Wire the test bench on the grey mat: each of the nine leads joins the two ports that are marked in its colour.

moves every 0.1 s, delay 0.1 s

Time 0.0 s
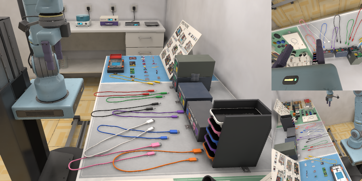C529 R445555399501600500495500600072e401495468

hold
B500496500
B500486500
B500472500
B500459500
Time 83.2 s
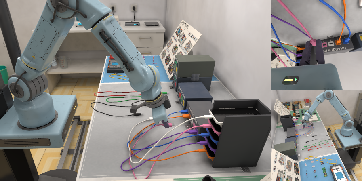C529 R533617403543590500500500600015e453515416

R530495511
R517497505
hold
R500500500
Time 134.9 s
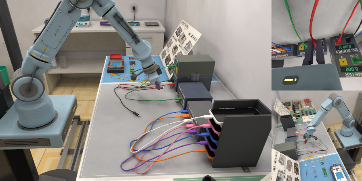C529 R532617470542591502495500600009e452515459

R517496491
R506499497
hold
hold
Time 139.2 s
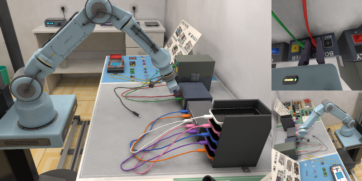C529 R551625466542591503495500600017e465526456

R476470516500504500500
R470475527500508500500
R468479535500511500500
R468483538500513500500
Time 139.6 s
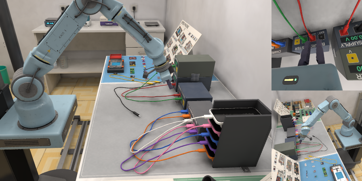C529 R542614473543590500501499600017e455519462

R471488540499514501500
R472490543500514501500
R479497545500514500500
R486506547500514500500
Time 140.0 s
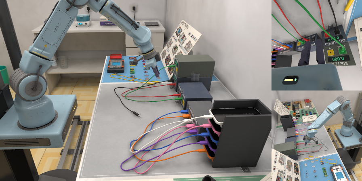C529 R528608490541591492521499598017e441516479

R497517546499511500500
R507525541500509500500
R512528534500506500500
R512525526
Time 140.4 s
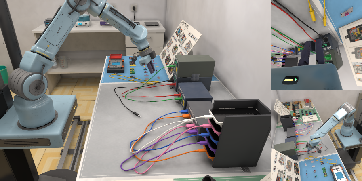C529 R527615511539591484539500592017e440531499

R507513514
R502504504
R500500500
hold
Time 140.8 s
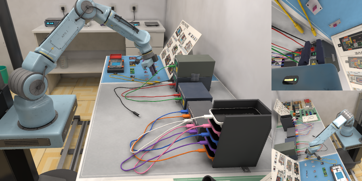C529 R529620517539591483540500592017e442535501

hold
hold
R503506499500499500500
R505513498
R506516498500499500500
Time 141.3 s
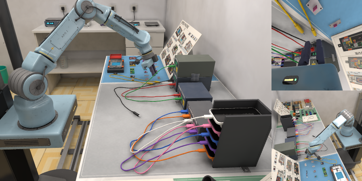C529 R530622516539591484539500592017e444536502

R504514498500499500500
R503512498
R502510499
R502509500
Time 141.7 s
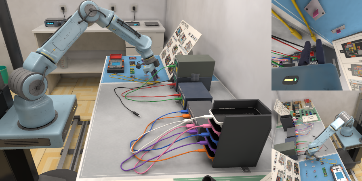C529 R531628515539591484539500592017e446538502

R502508499
R501507499
R500505500
hold
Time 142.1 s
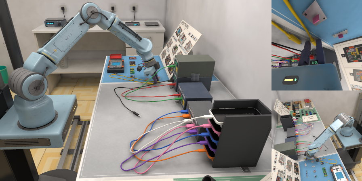C529 R532631515539591484539500592017e447540503

R500501500
R500501500500500500483
hold
hold
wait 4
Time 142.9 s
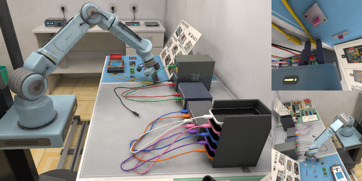C529 R532632515539591484539500592011e447541503

hold
hold
hold
hold
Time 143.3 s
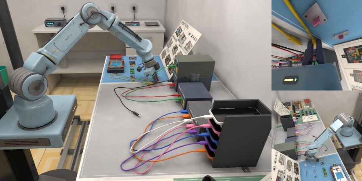C529 R532632515539591484539500592010e447541503

hold
R497487502
R492472504
R483460507500499500500
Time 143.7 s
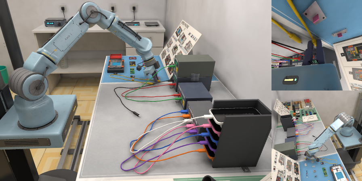C529 R530626516539591484538500592010e445537502

R477458510500498500500
R473455512500497500500
R473456512500496500500
R474456511500496500500
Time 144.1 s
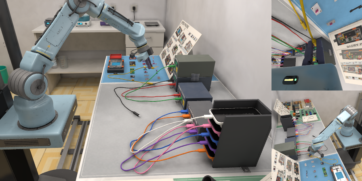C529 R520607521540591486534499594010e432525498

R473455511500496500500
R474455512500496500500
R476456512499495501500
R476455512500495501500
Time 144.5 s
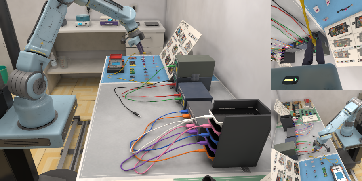C529 R509590525541591488529499596010e423517494

R476454511500495500500
R476454510500495500500
R477454509500494500500
R478455502500494500500
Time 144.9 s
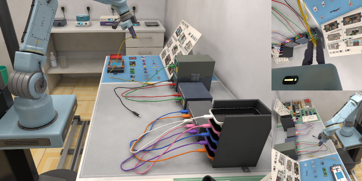C529 R498567530541591492520500598010e413508484

R480459492500495500500
R488472473500495500500
R497488457500495500500
R507503451500495500500
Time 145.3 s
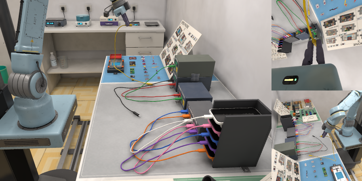C529 R492555522542591495513499599010e408502475

R513514454500495500500
R520523461500495500500
R527529468500495500500
R533535481500495500500
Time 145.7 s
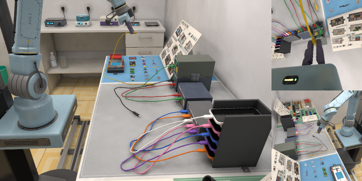C529 R499562503542591499505499600010e409498463

R536537493500496500500
R536537498500496500500
R536538498500496500500
R536537497500497500500
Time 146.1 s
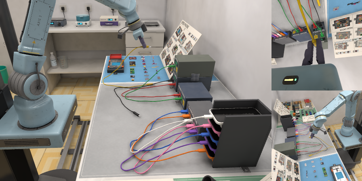C529 R514578500542591501498499600010e420503469

R537537496500497500500e536521516
R536537494
R536537493
R532533494
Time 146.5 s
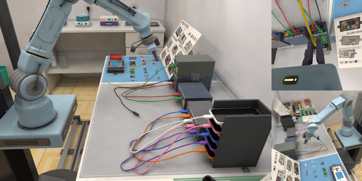C529 R532596497542591502495500600010e440514477

R526527496
R515515499
R505505500
R500499501500500499500
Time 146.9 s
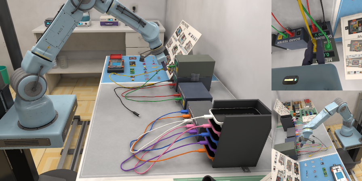C529 R540604496542591503495499600010e448520477

hold
R500500500
hold
hold
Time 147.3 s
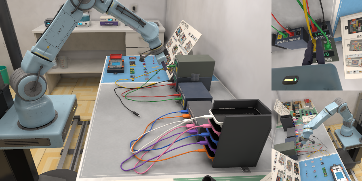C529 R540604496543590503495500600010e448520478

hold
hold
hold
R501500500
R505500497
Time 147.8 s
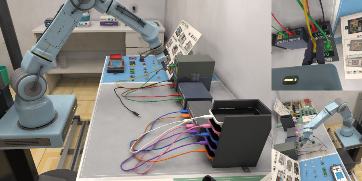C529 R540604496543590503495500600010e448520478

R510500494
R511500494
R510500498
R508500500
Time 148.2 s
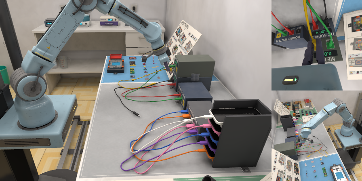C529 R544603494543590503495499600010e451521477

R506500500
R506500500
R507500500
R507500500
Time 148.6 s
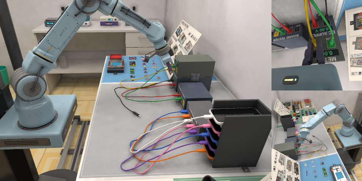C529 R546604494542591503495500600010e453523477

R508500500
R509500500
R510500500
R511500500
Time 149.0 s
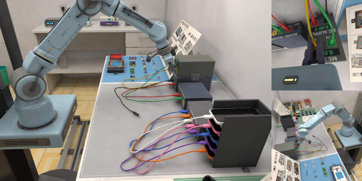C529 R548603494542591502495500600010e454524477

R511500500
hold
R510500501500499498500
R505500500
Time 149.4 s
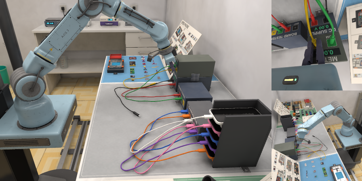C529 R549603494540592502496499600010e456526477

R500500500
R499500500
R499500500
hold
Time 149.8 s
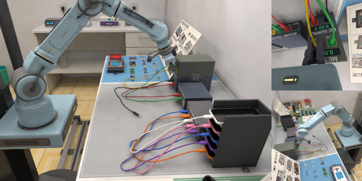C529 R549604494542591503495500600010e455525476

hold
R499500500500500500510
R499500500500500500508
hold
hold
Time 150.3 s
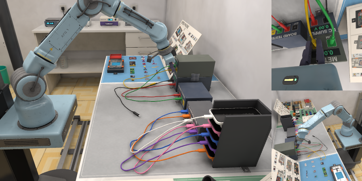C529 R549604494542591503495500600018e455524476

hold
hold
R494488501
R486479503500499500500
R474483510500493500500
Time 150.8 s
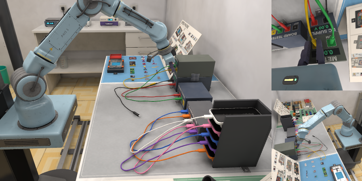C529 R547600495542591503494499600018e451521476

R467497516500487500500
R466506519500485500500
R469510517500484500500
R474515515500483500500
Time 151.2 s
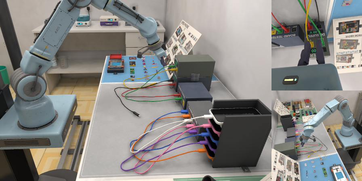C529 R533599501541590511476500597018e444514472

R477520514500483500500
R481527513500484500500
R483534510500484501500
R488536505500489501500
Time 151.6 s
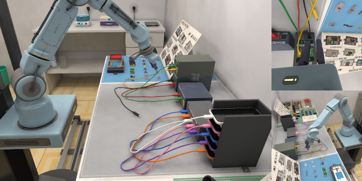C529 R525608506538590519455500589018e445514470

R493532502500495500500
R497519501500498500500
hold
hold
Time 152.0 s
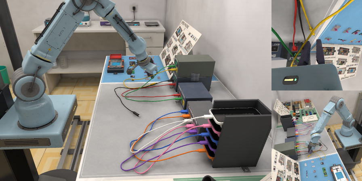C529 R521620508535591523446500584018e451518469

hold
hold
R502506500
R505513500500501500500
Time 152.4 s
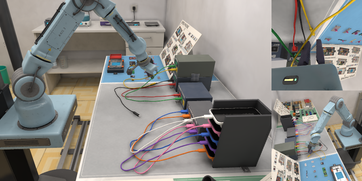C529 R521621508535591523446500584018e452518469

R506516500
R504514500500501500500
R502512500
R502511501
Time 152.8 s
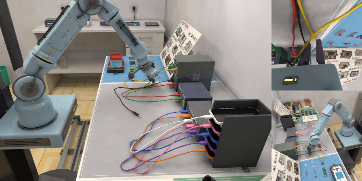C529 R523627508536591523447500585018e455522470

R501509501
R501508501
R501506501
R501505501
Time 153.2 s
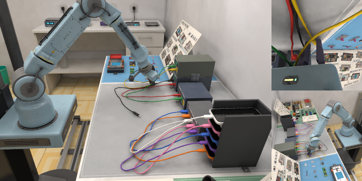C529 R524631508536591522447500585018e457524471

hold
R500501500
R500501500500500500483
hold
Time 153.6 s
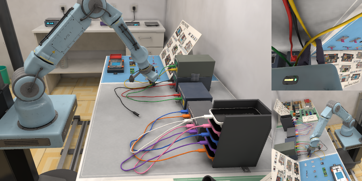C529 R524631508536591523447500585017e458524471

hold
hold
hold
hold
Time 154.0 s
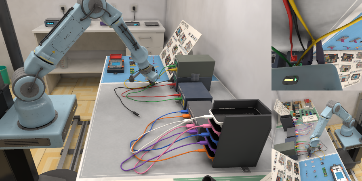C529 R524631508536591523447500585010e458524471

hold
hold
R498486499
R496470498
R495456498500502500500
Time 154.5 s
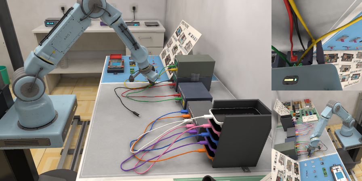C529 R524630508536591523447500585010e457523470

R495451497500504500500
R491450493500506500500
R486451486500507500500
R481456480500508500500
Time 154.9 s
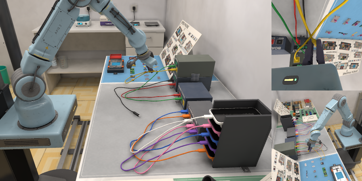C529 R521609506537591521452500588010e444513468

R478460475500508500500
R476464471500509500500
R476469466500510501500
R485479459500510501500
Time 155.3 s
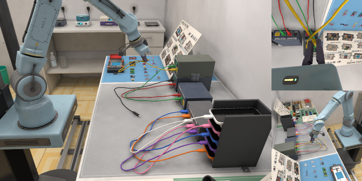C529 R510589494540590516465499594010e423500458

R499492455499509500500
R515508458499509500500
R526522465500509500500
R534530469500509500500
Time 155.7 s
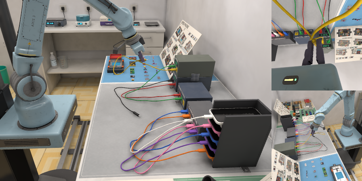C529 R512588476541591510478500598010e426500454

R534531472500508500500e537517509
R534531472500508500500
R534531472500507500500
R533531470500505499500
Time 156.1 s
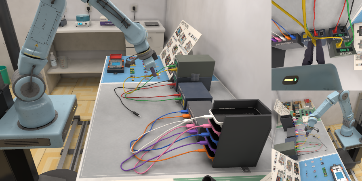C529 R525600465542591505489499599010e438506456

R532529470500504499500
R528525471
R523520476
R513511487
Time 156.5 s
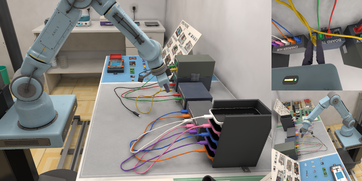C529 R540614451542591503495499600010e457517450

hold
hold
hold
hold
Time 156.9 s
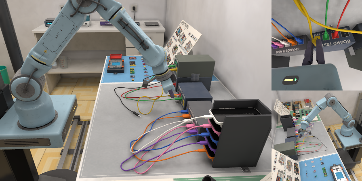C529 R543615449543590503495499600010e458517449

R501506500
R503512500
R505516500500500501500
R505515501
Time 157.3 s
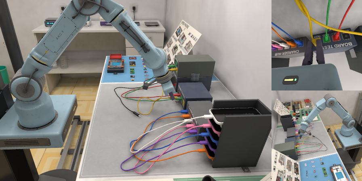C529 R544619449542591502495499600010e460519449

R505514501
R505511500
R505508500
R506503500
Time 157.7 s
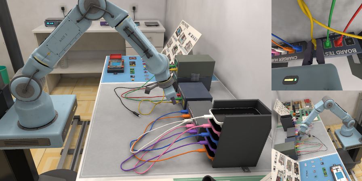C529 R546625449542591503495499600010e464523449

R506500500
R506500500
R506501500
R507500500
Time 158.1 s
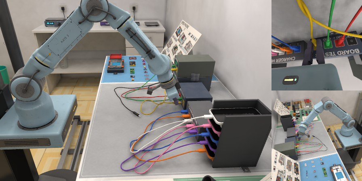C529 R548625449542591503495499600010e466524449

R508500500
R508500500
R508500500
R510500500
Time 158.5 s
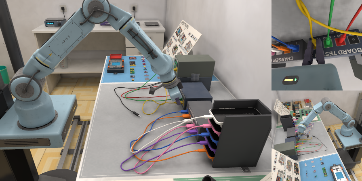C529 R551625449541591503496499600010e467526450

R511500500
R510500500
R511500500
R510500500
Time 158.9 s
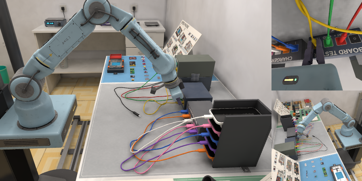C529 R552625449540592503496499600010e468527450

R505500500
R500500500
R499500500
hold
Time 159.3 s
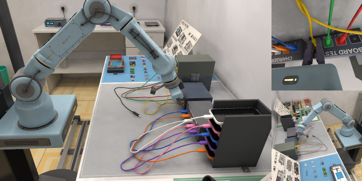C529 R552625449542591503495499600010e467527450

hold
R499500500500500500510
R499500500500500500508
hold
